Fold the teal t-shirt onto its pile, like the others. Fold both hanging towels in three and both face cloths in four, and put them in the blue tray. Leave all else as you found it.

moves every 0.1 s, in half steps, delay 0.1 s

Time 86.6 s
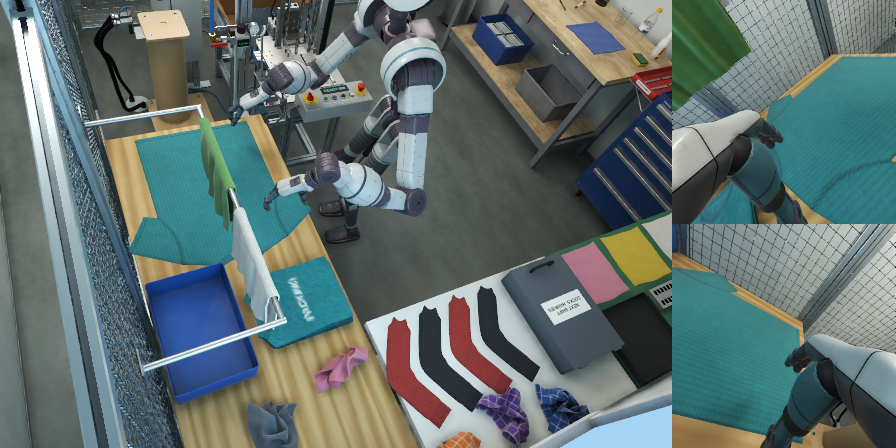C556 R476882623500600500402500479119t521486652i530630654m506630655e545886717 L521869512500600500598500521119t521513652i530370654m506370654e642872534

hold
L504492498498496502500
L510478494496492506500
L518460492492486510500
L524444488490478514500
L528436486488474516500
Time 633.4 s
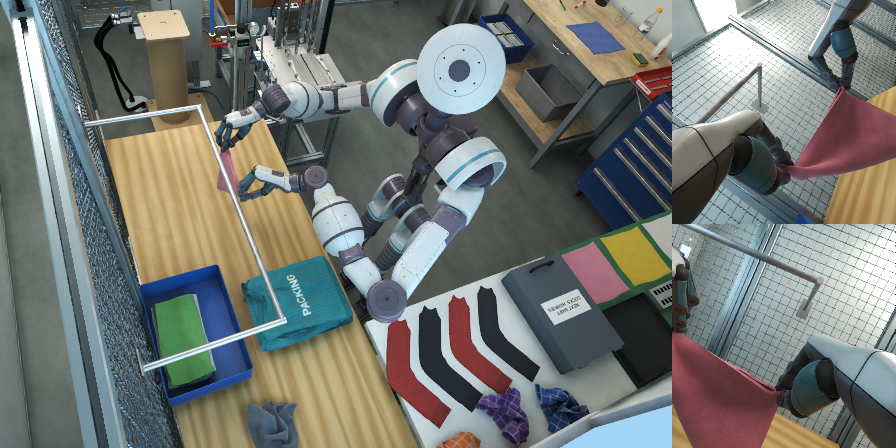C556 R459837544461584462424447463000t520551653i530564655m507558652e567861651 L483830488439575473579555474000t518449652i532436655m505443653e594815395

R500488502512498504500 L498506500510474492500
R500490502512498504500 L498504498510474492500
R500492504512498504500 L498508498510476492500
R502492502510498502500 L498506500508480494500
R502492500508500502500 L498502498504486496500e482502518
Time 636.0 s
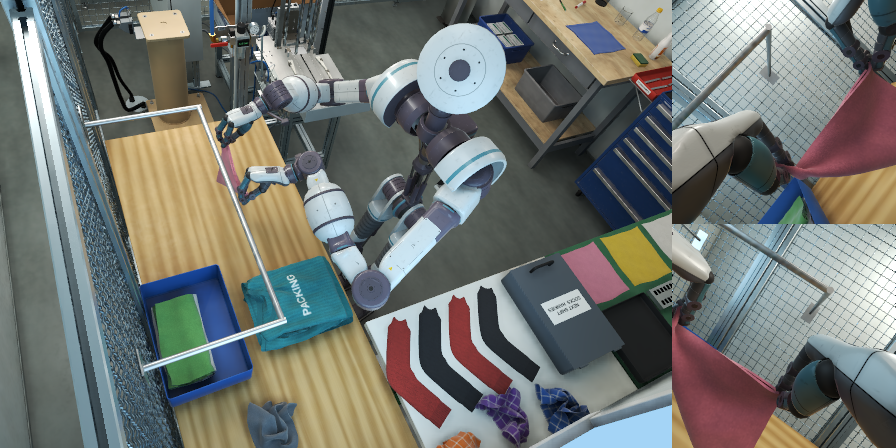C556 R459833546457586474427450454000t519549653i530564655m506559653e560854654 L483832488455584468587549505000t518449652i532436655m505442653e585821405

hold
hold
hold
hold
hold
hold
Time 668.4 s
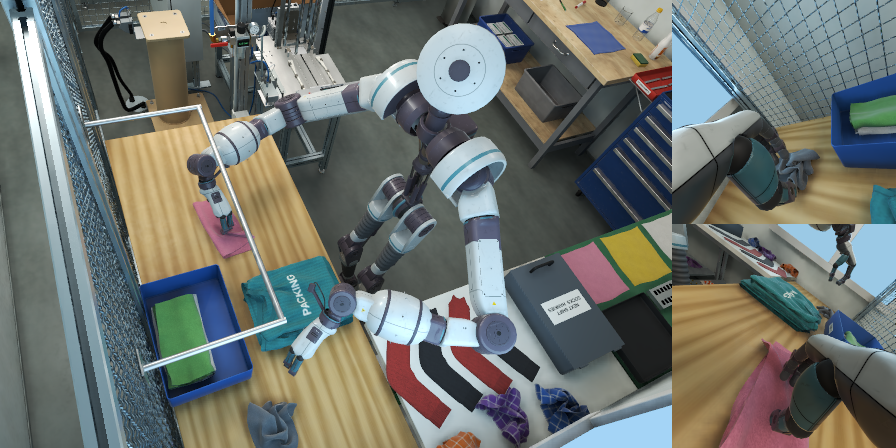C556 R461910510502600497553496415051t521522653i530594655m506594655e518848612 L536862365490598485554518582040t521472653i530412654m505412655e670810373

R500514498
R500508500
R500506500
R500506500
R500506500
R500508500
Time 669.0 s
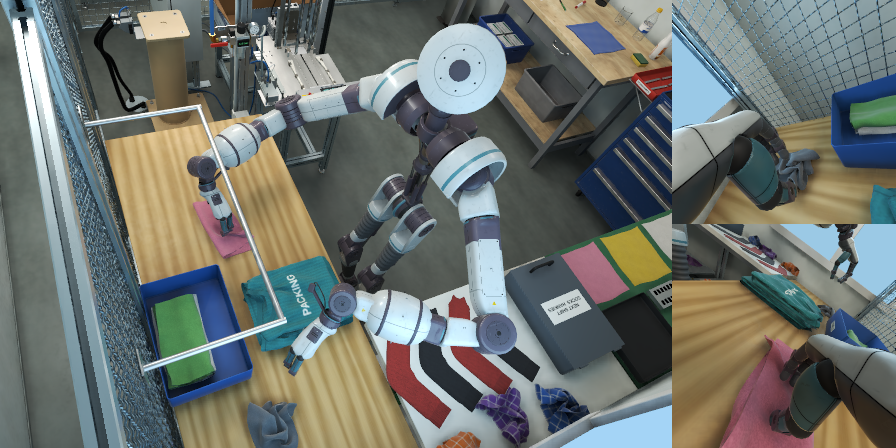C556 R461913510502600497553497415052t522522653i530594655m506594655e518849611 L536862365490598485554518582040t521472653i530412654m505412655e670810373

hold
R500506500t500499501
R500506500498500500500i500501500
hold
Rt499500500
Rm499501500
Ri499500500
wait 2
Rt500504500i500497500m501497500
Rt500505500i501495500m501495500
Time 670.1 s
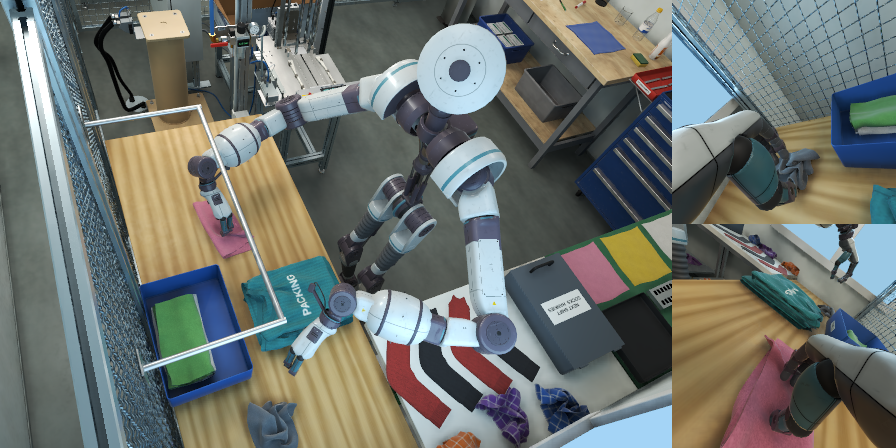C556 R461913510501600497553497415052t521522653i529594655m505594654e518849611 L536862365490598486554518582040t521472653i530412654m505412655e670810373

hold
Rt500505500i500495500m500495500
Rt500505500i500495500m500495500
Rt500505500i500495500m500495500
Rt500506500i500495500m500495500
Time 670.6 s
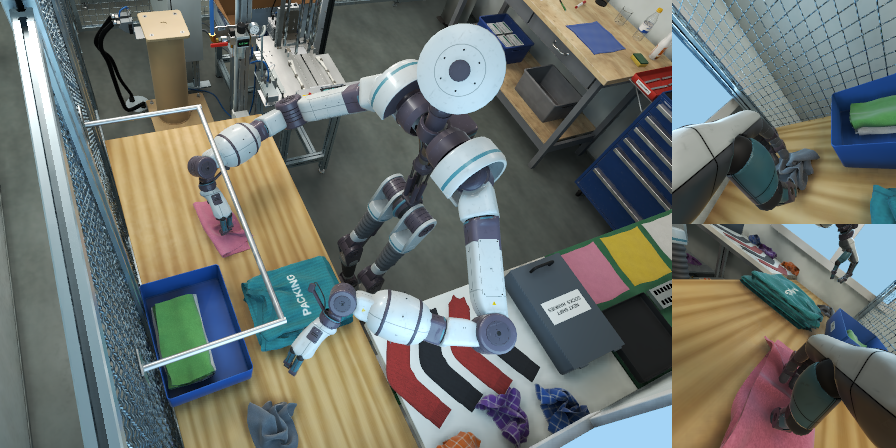C556 R461913510501600497553497415041t521525654i530587655m506587654e518849611 L536862365490598485554518582040t521472653i530412654m505412655e670810373

Rt500506500i500495500m500495500
Rt500507500i500495500m500495500
Rt500507500i500494500m500495500
Rt500507499i500494500m500495500
Rt500507499i500494500m500495500
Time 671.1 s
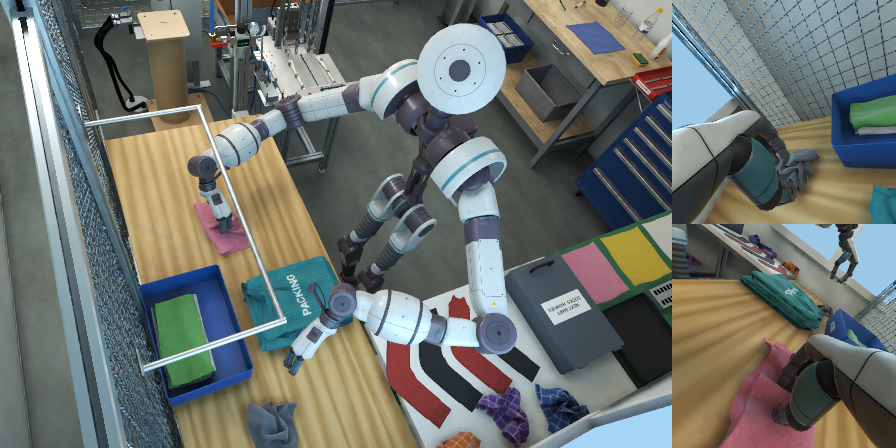C556 R461913510501600497553497415028t521532654i530580655m506580655e518849611 L536862365490598485554518582040t521472653i530412654m505412655e670810373

Rt501507500i500494500m500495500
Ri500493500m500495500
Rt501506500i500493500m500494500
Rt500508499i500492499m500494499
Rt500503499i500492499m500494499
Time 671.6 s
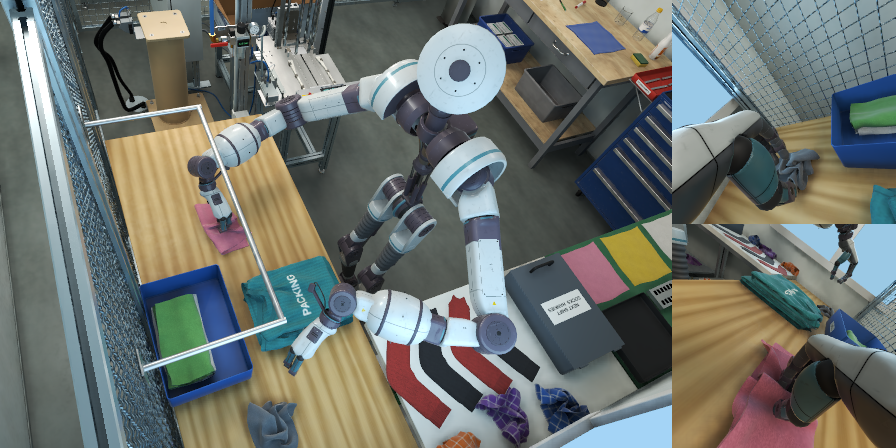C556 R461913510501600497553496415015t521537654i530572656m506573655e518849611 L536862365490598485554518582040t521472653i530412654m505412655e670810373

Ri500492499m500494499
Ri500493499m500495500
Ri500492499m500495500
Ri500497499m500495500
Rm500494499
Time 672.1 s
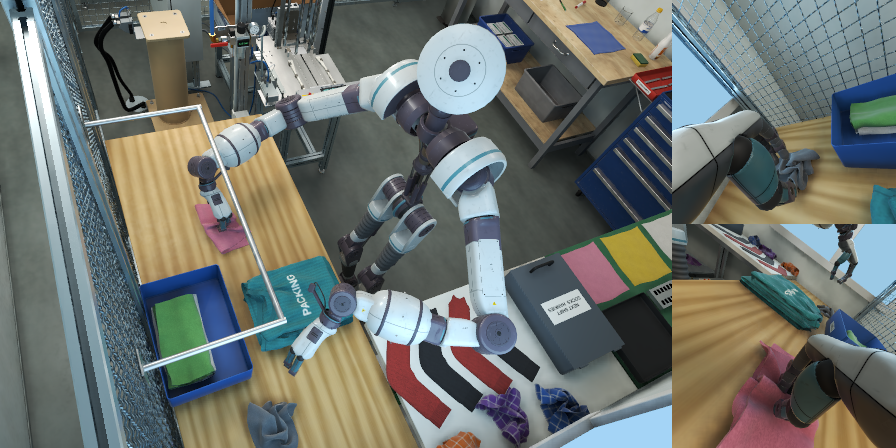C556 R461913510501600496553496415008t521537654i530565655m506566655e518849611 L536862364490598485554518582040t521472653i530412654m505412655e670810373

Rt501509498i499495498m500498498
Rt502521494i499486495m500495496
Rt504532489i498479491m501491495
R500508500t504535487i498477490m501490495
hold
